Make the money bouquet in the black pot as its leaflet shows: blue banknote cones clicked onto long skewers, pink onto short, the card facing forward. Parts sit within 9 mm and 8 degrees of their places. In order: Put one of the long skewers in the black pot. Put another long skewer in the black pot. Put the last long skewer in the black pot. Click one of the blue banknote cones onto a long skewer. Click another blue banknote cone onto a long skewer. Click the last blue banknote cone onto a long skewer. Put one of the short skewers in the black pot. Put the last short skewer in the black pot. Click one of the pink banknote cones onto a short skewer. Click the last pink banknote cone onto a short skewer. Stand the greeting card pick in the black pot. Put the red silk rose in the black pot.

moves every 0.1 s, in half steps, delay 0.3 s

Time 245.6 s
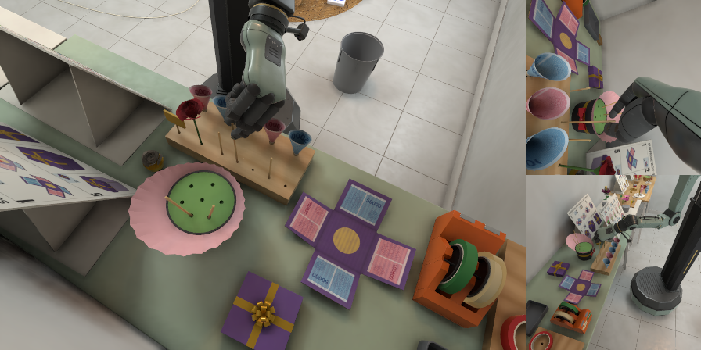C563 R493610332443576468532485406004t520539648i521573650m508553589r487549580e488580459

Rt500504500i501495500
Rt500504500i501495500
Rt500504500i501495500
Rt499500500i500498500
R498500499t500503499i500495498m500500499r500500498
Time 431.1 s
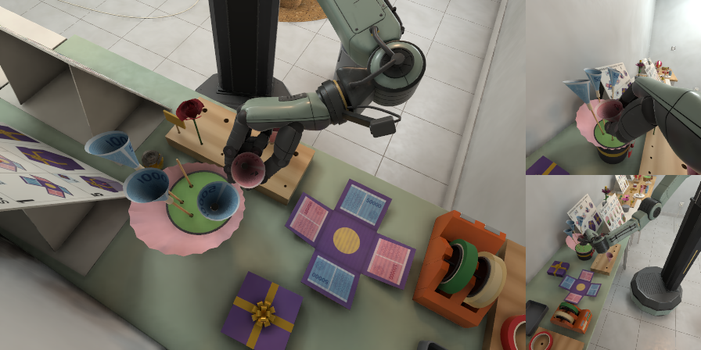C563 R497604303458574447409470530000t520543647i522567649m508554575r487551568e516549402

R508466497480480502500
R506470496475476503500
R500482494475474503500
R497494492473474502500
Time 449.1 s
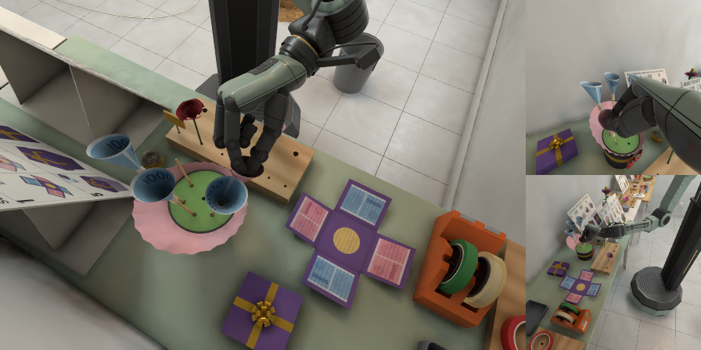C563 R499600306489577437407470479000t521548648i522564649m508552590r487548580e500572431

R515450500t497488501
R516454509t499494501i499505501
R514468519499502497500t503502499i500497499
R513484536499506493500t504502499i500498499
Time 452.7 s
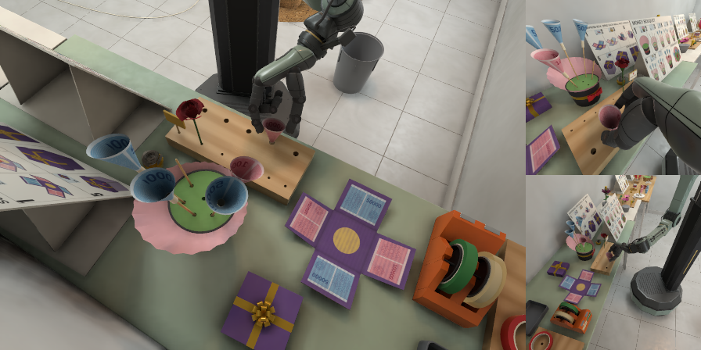C563 R513631347501577436400500499027t519524649i520588650m508552590r487548580e494579457

Rt500504499i500495499m500500498r500500499
Rt500507499i501492498m500499496r500500496
Rt501507499
Rt501508499m500500496r500500496
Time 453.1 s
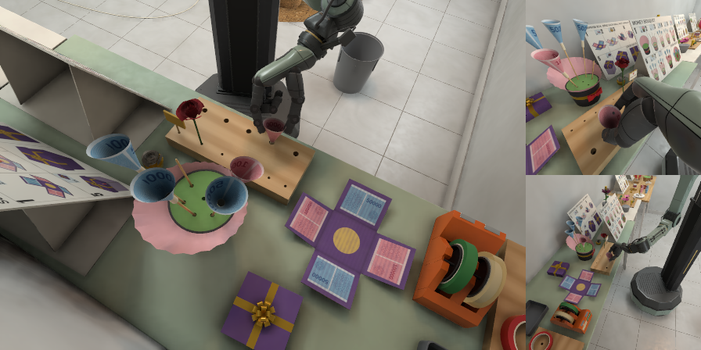C563 R513631347501577436400500499022t519527649i520584650m508552590r487548580e494579457

Rm500500496r500500497
Rm500500496r500500497
Ri501493499m500500496r500500497
R500496500m500500496r500501497
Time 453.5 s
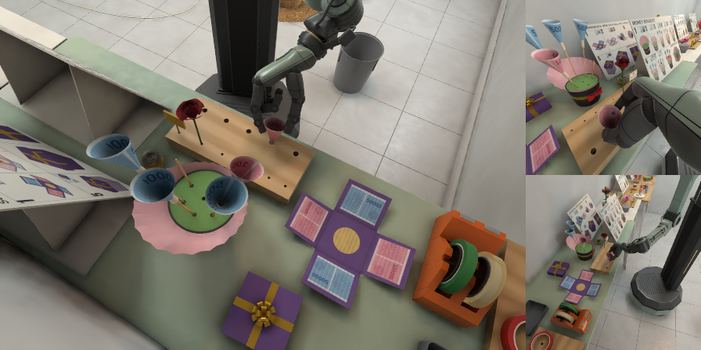C563 R513631347501577436400500499020t520528648i520582650m508552586r487548576e494579457

R500478500
R498458499m500500497r500501497
R488446497497500497500
R474442494494498493500m500501498r500501498
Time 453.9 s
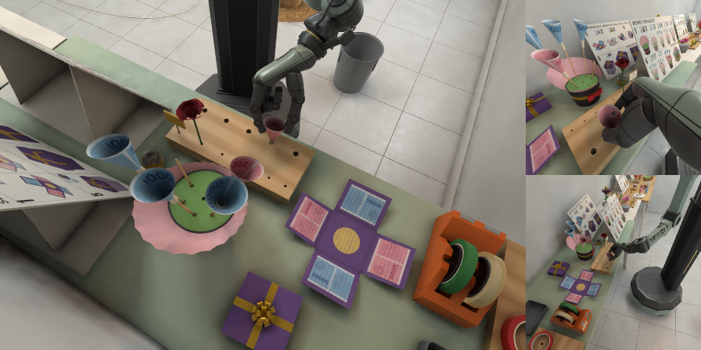C563 R513630347501577436400500499020t520529649i520583650m508552580r487549572e494579457

R452438485492498492500
R432438476490500492500m500502499r500502499
R419442471489500491500
R412448468489500491500
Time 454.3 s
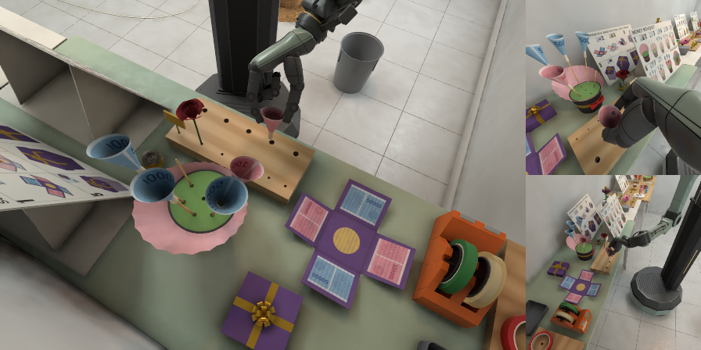C563 R510619346503576435400503498020t520529649i520583650m508552577r487550569e492580459

R407454464490500492500
R405460463492500492500
R405466463490500492500
R404470460490500492500
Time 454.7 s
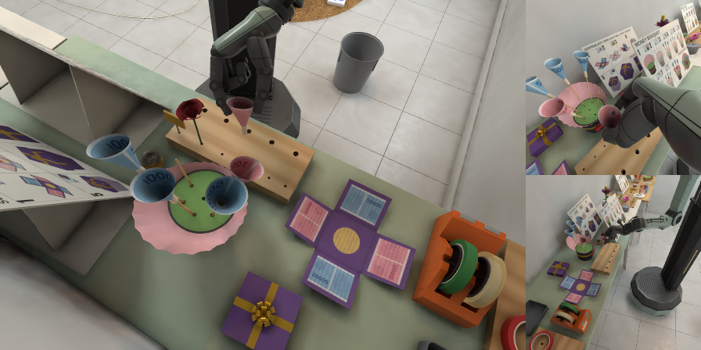C563 R493606340509570430401510497021t520529649i520583650m508554576r487552568e487580463

R409478463490500492500
R416484468489500491500
R435494475490502494500
R455500484492502494500
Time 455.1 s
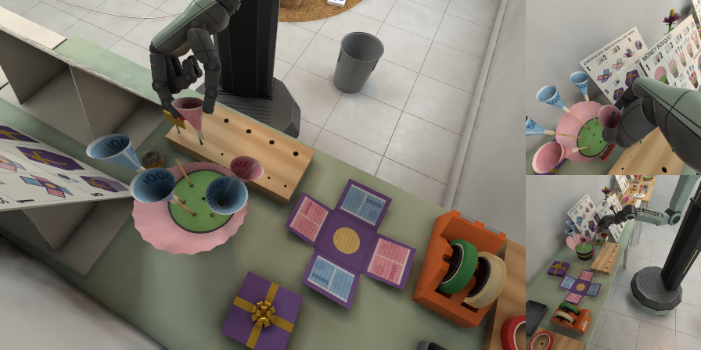C563 R473598331515565426402517495021t520529649i520583650m508554576r487552568e486580461

R478502491
R493502497
hold
hold
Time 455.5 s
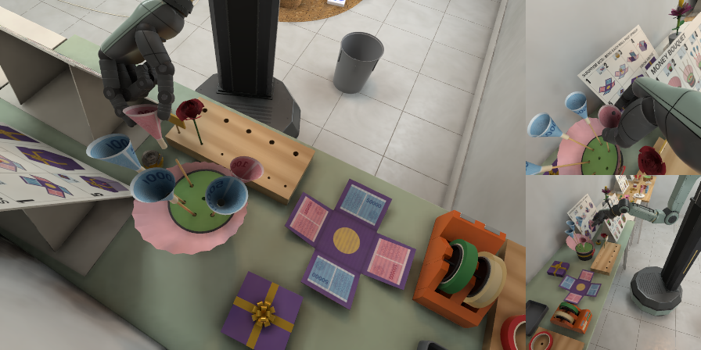C563 R458596325519559421403523493021t520529649i520583650m508554576r487552568e484580458

hold
hold
R516500493499500497500
R529502486497502497500
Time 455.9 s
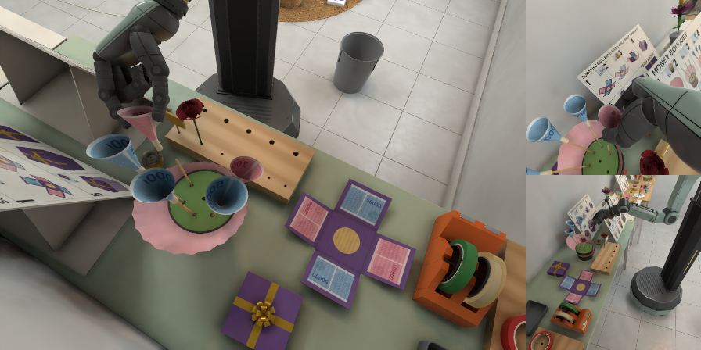C563 R457596325519558421403523494021t520529649i520583650m508554576r487552568e484580458

R529506486
R522508489
R513510495
R506510496
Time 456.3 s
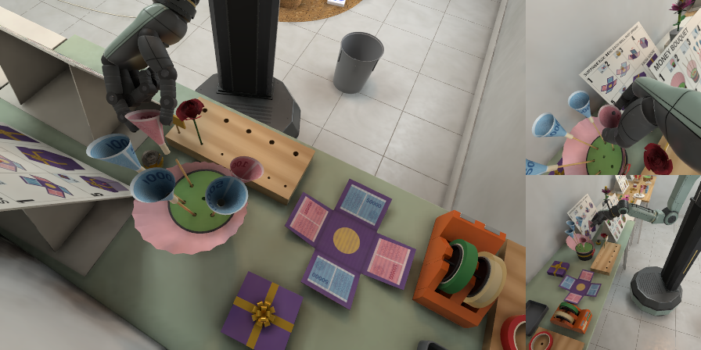C563 R461596323519557420403524494021t520529649i520583650m508554576r487552568e484580457

R503512497
R503514497
R505516498
R504516495
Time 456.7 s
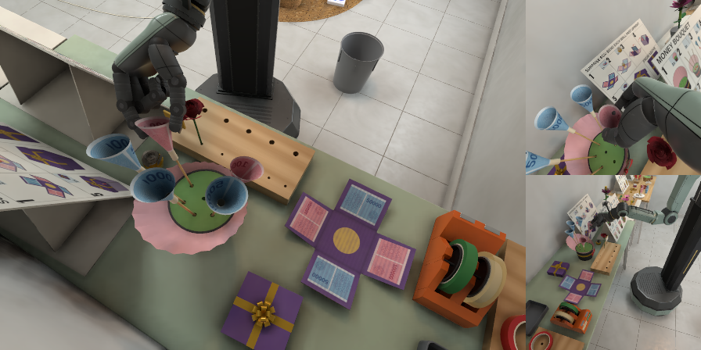C563 R464598321519557420403524494021t520529649i520583650m508554576r487552568e485579456

hold
R500502500
hold
hold
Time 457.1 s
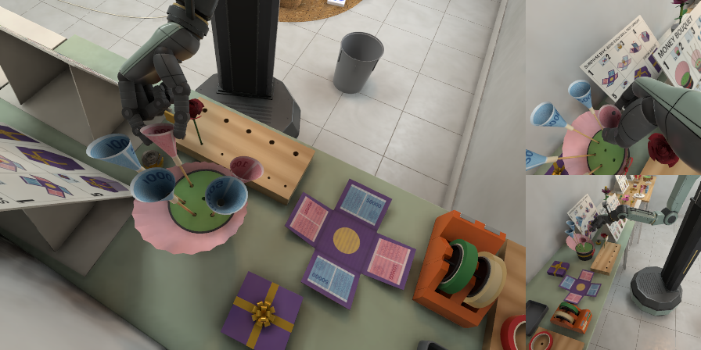C563 R465602320519557420403524494021t520529649i520583650m508554576r487552568e485579456

Rt500505499i501494499
Rt500502500i500498500
Rt500499500i500501500
hold
Rt500499500i500501500
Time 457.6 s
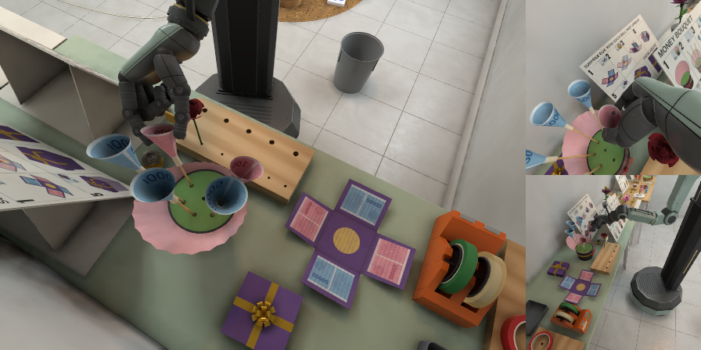C563 R465602321519557420403524494021t520528649i520583650m508554576r487552568e485579456

Rt500499500i500501500
Rt500497500i500503500
Rt500495500i500505500m500499504r500499503
Rt500497500m500500507r500499506
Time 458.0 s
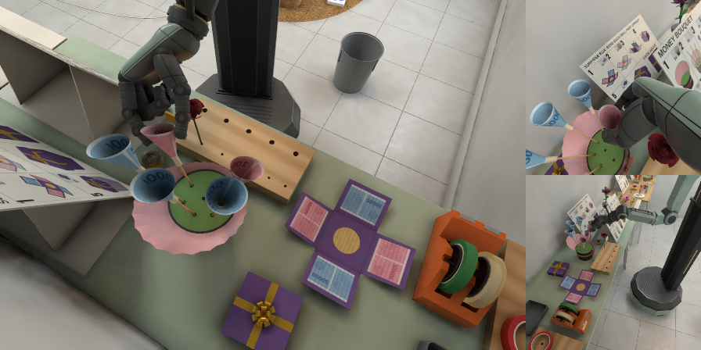C563 R465602321519557420403524494024t519527649i520585650m508554576r487552568e485579456

Rt500498500m500500507r500499506
R499500502m499500507r500499506
R500500511m499499506r500498505
R498498521t500503500i500497500m500499505r500498505
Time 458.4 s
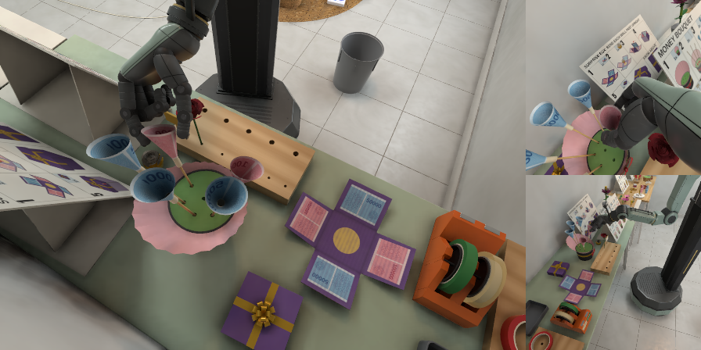C563 R465602321519557420403524494030t519523649i520590650m508554581r487551572e485579456

R498496525t500505500i500494500
R496494524497500501500t500505500
R496492520t500504500i500494500
R498490516t500504500i500494500
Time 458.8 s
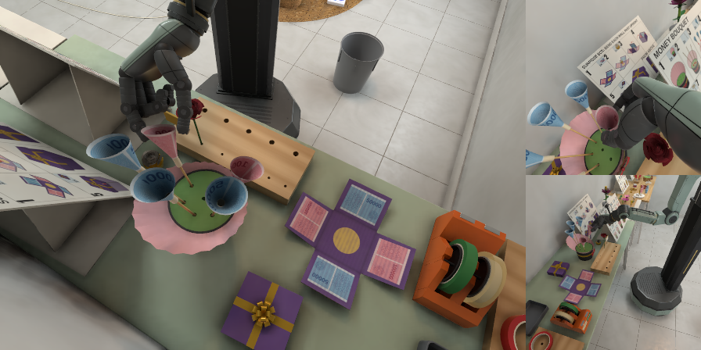C563 R464602324519557420403524494027t519524649i520589650m508552589r487548579e485580458

R497488512t500504500i501494500
R495486511t500504500i501494500
R496484509t500504500i501494500
R495484507t500504500i500494500
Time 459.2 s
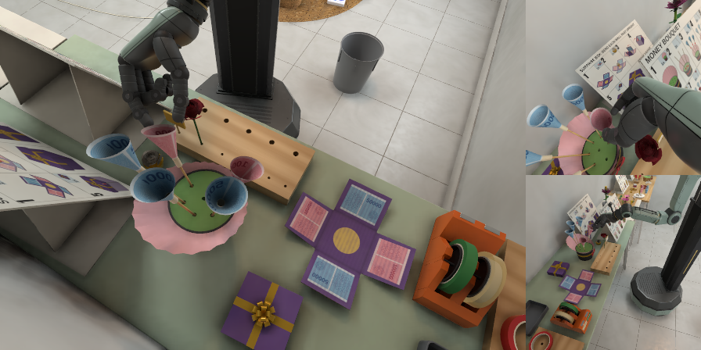C563 R464600328519556419403523494018t519529649i520581650m508552589r487548579e485580462

R496484500t500505500i500494500
R495484496t500505500i501494500
R497486492t500505500i501495500
R498488490t500505500
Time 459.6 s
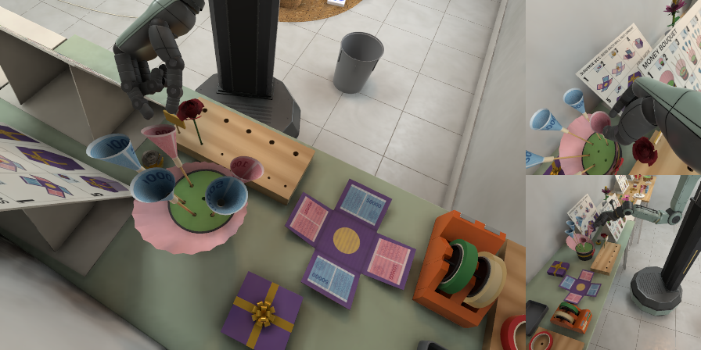C563 R462596330519556420403524494010t520534649i521574651m508552589r487548579e485580464

R498492488t500505500
R499496487t500505500
R499498487t500503499i500496499
R501502487t500508497i501490497m500500497r500500498
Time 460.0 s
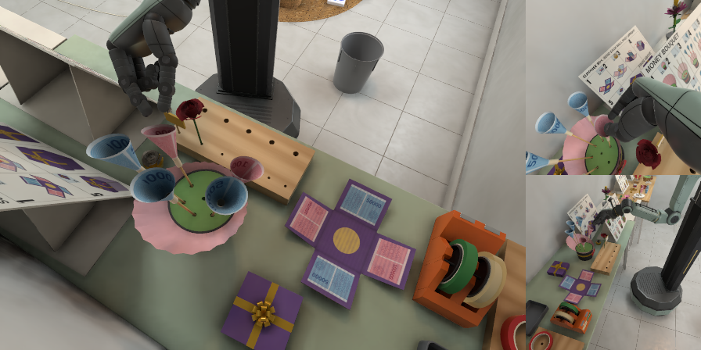C563 R462593328519556419403523494001t520540649i522568651m508553589r487548579e485580462

R502506490t500501500i500501500m499500500r500500501
R504508491m500500501r500500501
R506516492i499504501m500500502
R506522492
